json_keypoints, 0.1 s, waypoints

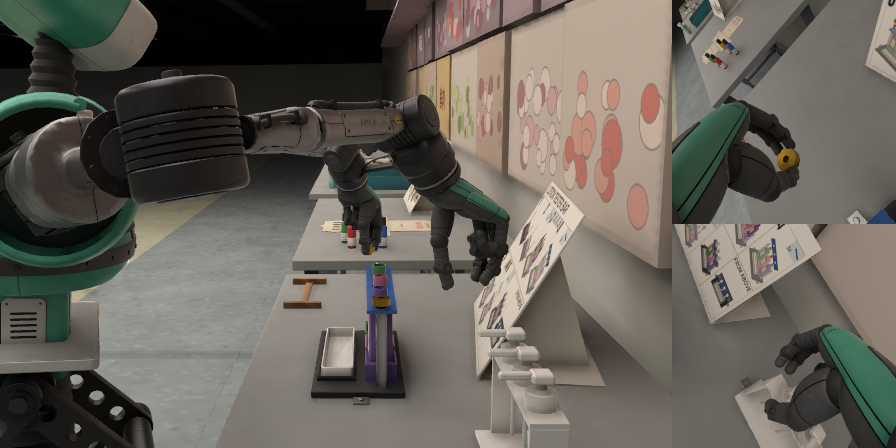R 519 -261 1066, 0 0 -100, 98 21 0, 38, tips 15 20 125, 24 74 125, 7 74 126, -10 40 66, -22 40 59. L 573 239 1004, 1 0 -100, -58 -81 -1, 19, tips 14 -31 124, 24 -64 125, 6 -66 125, -10 -43 56, -22 -42 51. Base. Camera 83 -1092 1297, 30 94 -17, 95 -31 -1
{"right": {"points": [518.7, -261.0, 1185.7, 490.2, -267.2, 1065.7, 547.0, -255.2, 1065.7], "thumb": [14.8, 20.4, 124.5], "index": [24.1, 73.5, 125.1], "middle": [6.5, 73.6, 125.5], "ring": [-9.9, 40.0, 65.9], "little": [-21.6, 39.5, 59.0]}, "left": {"points": [571.8, 238.2, 1124.2, 561.5, 222.8, 1004.0, 584.0, 254.5, 1004.3], "thumb": [14.4, -30.8, 123.8], "index": [23.5, -63.7, 125.0], "middle": [5.7, -65.6, 125.1], "ring": [-10.1, -42.6, 55.8], "little": [-21.9, -41.6, 51.2]}, "base": [0.0, 0.0, 0.000]}

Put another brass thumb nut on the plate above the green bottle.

{"right": {"points": [518.1, -261.3, 1185.3, 489.1, -267.5, 1065.4, 546.8, -255.3, 1065.3], "thumb": [14.5, 19.6, 124.3], "middle": [6.5, 73.7, 125.5], "ring": [-9.9, 39.9, 65.9], "little": [-21.7, 39.7, 59.0]}, "left": {"points": [553.9, 141.8, 1149.9, 550.6, 129.9, 1030.0, 556.7, 153.4, 1029.9], "thumb": [15.4, -48.9, 117.8], "index": [21.8, -54.8, 122.1], "middle": [5.7, -54.2, 120.9], "ring": [-10.6, -42.1, 56.2], "little": [-21.2, -40.8, 51.9]}, "base": [-0.2, -0.4, 0.000]}
